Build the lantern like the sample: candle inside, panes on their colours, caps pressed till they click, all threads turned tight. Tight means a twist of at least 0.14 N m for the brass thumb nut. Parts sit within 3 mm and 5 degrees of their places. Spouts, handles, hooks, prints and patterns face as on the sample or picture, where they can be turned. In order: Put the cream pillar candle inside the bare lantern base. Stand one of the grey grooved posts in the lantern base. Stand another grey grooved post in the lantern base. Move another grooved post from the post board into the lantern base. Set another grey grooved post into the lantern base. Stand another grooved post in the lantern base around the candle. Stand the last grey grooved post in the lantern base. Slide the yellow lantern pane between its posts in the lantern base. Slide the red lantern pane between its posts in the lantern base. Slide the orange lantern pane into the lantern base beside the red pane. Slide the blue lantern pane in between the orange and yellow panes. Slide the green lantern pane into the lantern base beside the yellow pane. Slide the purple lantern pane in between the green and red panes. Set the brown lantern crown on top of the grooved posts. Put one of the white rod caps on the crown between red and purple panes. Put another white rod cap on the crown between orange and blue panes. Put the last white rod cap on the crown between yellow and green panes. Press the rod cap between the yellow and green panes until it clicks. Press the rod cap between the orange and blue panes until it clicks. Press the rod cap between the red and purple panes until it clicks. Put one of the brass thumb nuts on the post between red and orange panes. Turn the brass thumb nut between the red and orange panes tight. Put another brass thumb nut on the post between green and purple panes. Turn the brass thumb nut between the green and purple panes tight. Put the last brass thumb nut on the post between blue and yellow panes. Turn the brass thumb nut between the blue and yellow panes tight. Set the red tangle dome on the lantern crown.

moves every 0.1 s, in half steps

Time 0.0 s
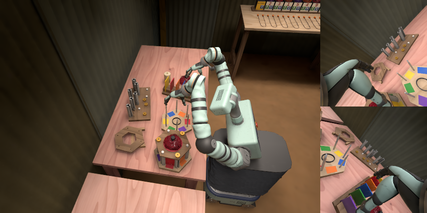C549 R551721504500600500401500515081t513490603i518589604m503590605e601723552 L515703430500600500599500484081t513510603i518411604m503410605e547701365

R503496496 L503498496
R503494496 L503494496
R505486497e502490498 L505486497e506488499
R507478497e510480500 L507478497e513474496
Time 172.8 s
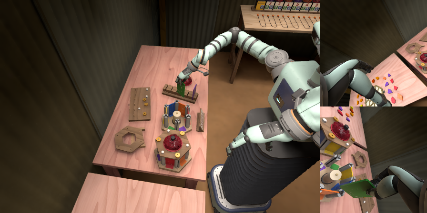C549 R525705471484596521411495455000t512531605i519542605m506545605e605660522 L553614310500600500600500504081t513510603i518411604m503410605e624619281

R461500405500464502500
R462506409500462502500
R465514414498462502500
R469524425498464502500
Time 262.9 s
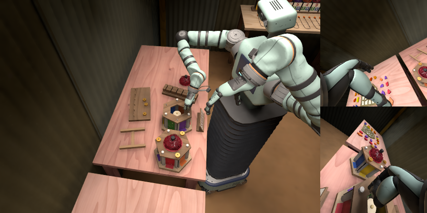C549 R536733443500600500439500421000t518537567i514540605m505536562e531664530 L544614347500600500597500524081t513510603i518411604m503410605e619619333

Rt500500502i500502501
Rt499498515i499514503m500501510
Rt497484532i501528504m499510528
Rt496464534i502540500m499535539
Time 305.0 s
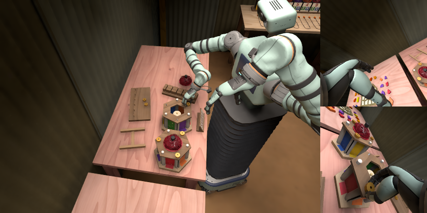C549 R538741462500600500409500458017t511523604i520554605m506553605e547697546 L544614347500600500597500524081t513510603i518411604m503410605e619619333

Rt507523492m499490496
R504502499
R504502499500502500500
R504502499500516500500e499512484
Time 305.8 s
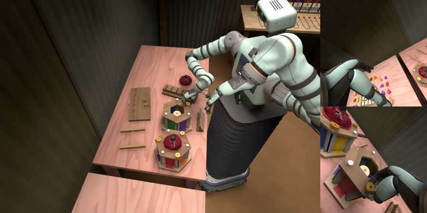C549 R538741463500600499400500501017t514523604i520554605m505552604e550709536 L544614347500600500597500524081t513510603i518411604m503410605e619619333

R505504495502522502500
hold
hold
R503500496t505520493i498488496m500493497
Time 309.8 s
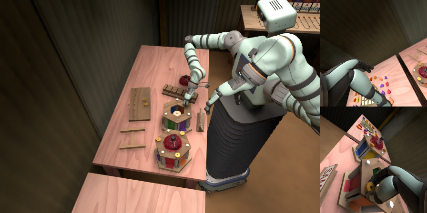C549 R538742462499600500432500426017t511524604i520554605m506553605e547687553 L544614347500600500597500524081t513510603i518411604m503410605e619619333

R504500499500560500500t506522492
R504502501500566500500
R504502499500562500500
R504500499500538500500
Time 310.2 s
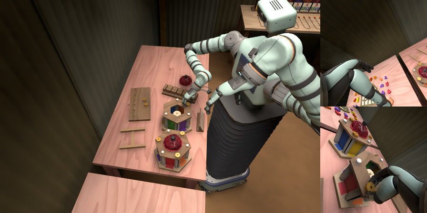C549 R538742462500600500407500464017t512524604i520554605m506553605e547699545 L544614347500600500597500524081t513510603i518411604m503410605e619619333

hold
hold
hold
R505502497500516500500e497512481
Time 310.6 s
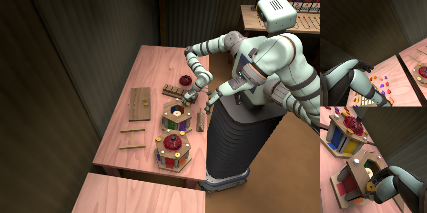C549 R538742462499600500405499470017t512524604i520554605m506553605e548701543 L544614347500600500597500524081t513510603i518411604m503410605e619619333

R505502497500532500500
R505502497502544498500
R505502497502548498500
R503502496500532500500
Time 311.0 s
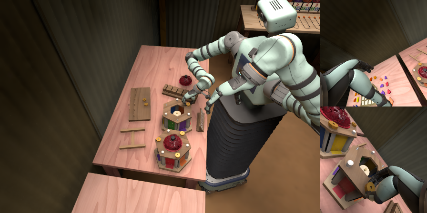C549 R538742462500600500400500500017t512524604i520554605m506553605e549709535 L544614347500600500597500524081t513510603i518411604m503410605e619619333

hold
hold
Rt507523492
Rt505518495i499491498m499492497
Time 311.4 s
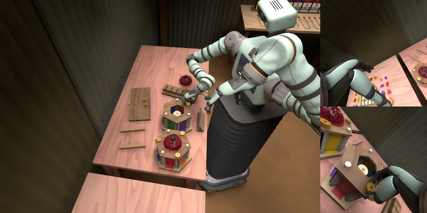C549 R538742462499600500400499505017t512523604i520554605m506553605e550710534 L544614347500600500597500524081t513510603i518411604m503410605e619619333

R503500496502492498500t502506498i500497499m500497499
R503498496500488498500t499500500i500501500m500501500
R503498496500490500500t500499500i500501500
Rt500499500i500502500m500502500
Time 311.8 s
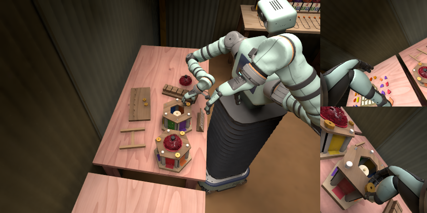C549 R538742462500600500400500499021t511521604i520555605m505554605e549709535 L544614347500600500597500524081t513510603i518411604m503410605e619619333

R504498499t501498500i500503500m500503500
Rt501495500i500506500m501508500
Rt502494500i500506500m500510500
R502496500500496500500t501496500m500508500
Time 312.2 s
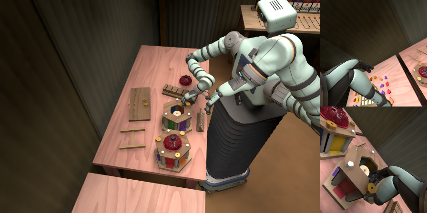C549 R538742461500600500400500499031t512517604i520561605m506561605e549709535 L544614347500600500597500524081t513510603i518411604m503410605e619619333

R502494502500484500500m500503500
R501494504500464498500i500501500
R501496504500440498500m500499500
R499498504500422500500e487426567
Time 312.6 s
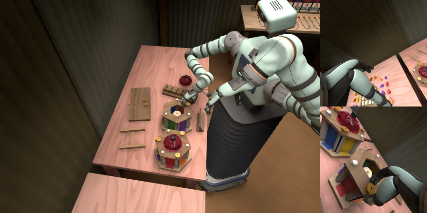C549 R538741462500600501404501472036t512515604i520563605m506564605e547702542 L544614347500600500597500524081t513510603i518411604m503410605e619619333

R500496502498412500500
R502496502498408498500
R504498503498406498500
R502496500498406498500t500505500i500496500m500495500
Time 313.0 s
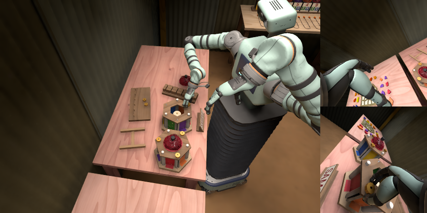C549 R538741462500600501443501418035t512515604i520563605m506564605e546686554 L544614347500600500597500524081t513510603i518411604m503410605e619619333

R500496500498408500500
R500496502498418500500i500496500
R500496500498436498500t500504500i500496500m500495500
R500496500498458498500i500496500
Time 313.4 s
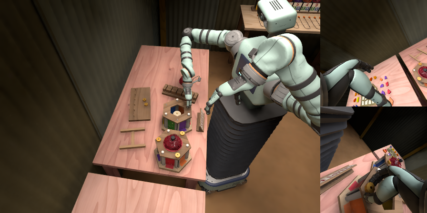C549 R538741462500600501499501400026t513520604i520558605m505558605e542672553 L544614347500600500597500524081t513510603i518411604m503410605e619619333

R500496500498480500500t500503500i500496500m500495500
Rt500499500i500496500m500495500
Ri500501500m500495500
Rt500503500i500499500m500499500
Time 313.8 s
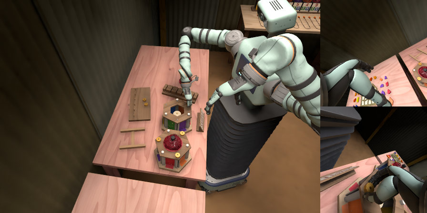C549 R538741462500600500508500400022t513520604i520555605m506554605e541671552 L544614347500600500597500524081t513510603i518411604m503410605e619619333

R504500503502508500500t501512497i499494498m500496497
R506502503502522500500t501515496i499493498m500495497
R506504503500538500500t501512497
R506502503500558500500t502513497m499493498
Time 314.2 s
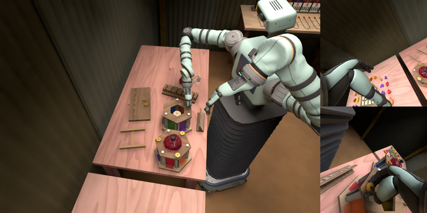C549 R538741462500600501497501400019t511523604i520554605m506553604e542673554 L544614347500600500597500524081t513510603i518411604m503410605e619619333

R506500503500570500500t504515496i499493498m499492497
R504502501500574500500t505517495i499491498m499491497
R502500500498562500500t505519494i498490497m500489496
R504500501498532502500t505522492i498489496
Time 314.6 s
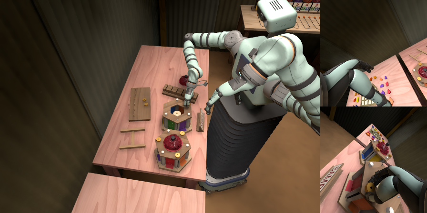C549 R538741462500600500445501416018t511523604i520554605m505553605e546683554 L544614347500600500597500524081t513510603i518411604m503410605e619619333

hold
R504500501t505522492
Rm499489495
R504500501500508500500
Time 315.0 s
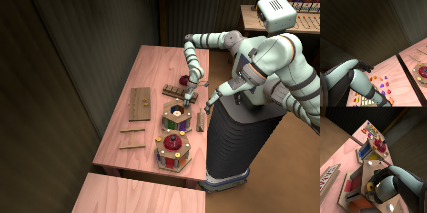C549 R538741462500600500442500418017t511524604i520554605m506553605e546685554 L544614347500600500597500524081t513510603i518411604m503410605e619619333

R504502501500522500500
R504502499500538500500
R504502499500554500500
R504502501500562500500e498548459
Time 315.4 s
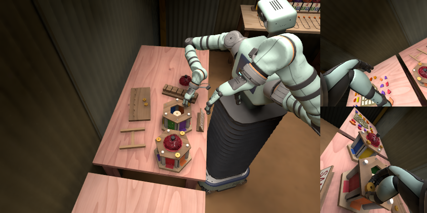C549 R538742462500600500426500432017t511524604i520554605m505553604e547691551 L544614347500600500597500524081t513510603i518411604m503410605e619619333

R504502499500564500500
R504500499500554500500
R504500499500528500500
hold
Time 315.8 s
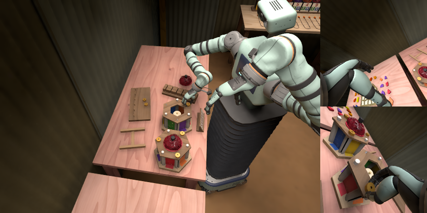C549 R538742462500600500405500468017t511524604i520554605m505553604e547699544 L544614347500600500597500524081t513510603i518411604m503410605e619619333

hold
hold
R502502498500516500500
R502502498500534500500t507522492m500490496
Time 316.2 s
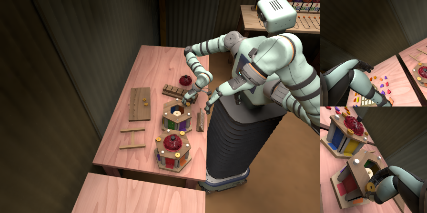C549 R538742462500600500404500473017t511524604i520554605m505553604e547701542 L544614347500600500597500524081t513510603i518411604m503410605e619619333

R504502499502554498500
R504502499502562498500e521560441
R502502498500540500500
R502502498500516502500
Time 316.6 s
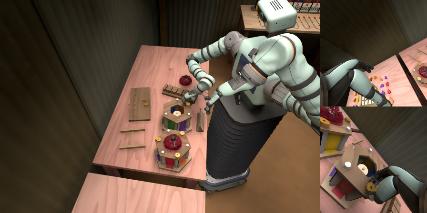C549 R538742462500600500400500508017t512524604i520554604m505553604e550710533 L544614347500600500597500524081t513510603i518411604m503410605e619619333

hold
R502502498500500500500
hold
hold
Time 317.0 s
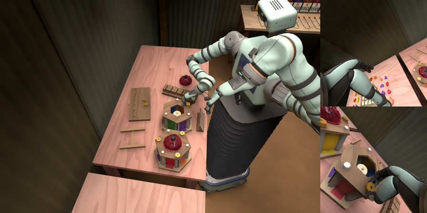C549 R538742462500600500400500510017t512524604i520554605m505553604e550711532 L544614347500600500597500524081t513510603i518411604m503410605e619619333

R502500498500494500500t504517495i499491498m499492497
R502498498500488500500t502506498i500497499m500497499
R502498498500490500500t500499500i500501500m500501500
Rt500499500i500501500
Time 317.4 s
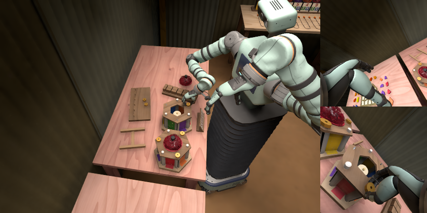C549 R538741462500600500400500504020t512522604i520555605m505554605e550709534 L544614347500600500597500524081t513510603i518411604m503410605e619619333

Rt500499500i500502500m500502500
Rt500498500i500502500m500503500
Rt501495500i500506500m500507500
R502496500500494500500t501494500i500506500m501509500
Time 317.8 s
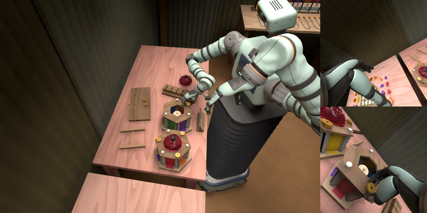C549 R538742462500600500400500504024t512520604i520557605m505556605e550709534 L544614347500600500597500524081t513510603i518411604m503410605e619619333

R502494500500484500500
R502494502500464498500m500503500
R501496504500438498500
R501496504498418500500t500500501
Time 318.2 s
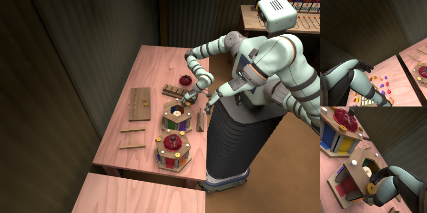C549 R538741461501600501401501483035t512515604i520563605m506564605e547702541 L544614346500600500597500524081t513510603i518411604m503410605e619619333

R502496502498406500500e492416574
R502496502498400500500
R500496502498400500500
R500498502498400498500t500506500i500496501m500496501
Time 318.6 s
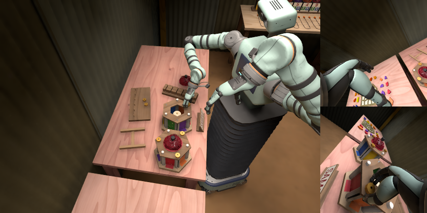C549 R538741462500600501436501423035t512515605i520563605m505564605e546685554 L544614347500600500597500524081t513510603i518411604m503410605e619619333

R502498500498400498500
R500494500498412498500t500506499i500496500m500496500
R498494500498432500500t500506500i500494500m500495500
R498494500498456500500i500494500m500494500
